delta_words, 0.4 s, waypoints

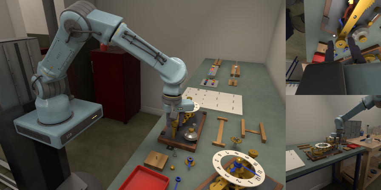R 99 370 573, 0 100 0, 99 0 15, 34. Base. Camera 461, 0 41 91, 100 0 0

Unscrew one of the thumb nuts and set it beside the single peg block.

R right 4 up 1 away 13 cw 49 B500500500
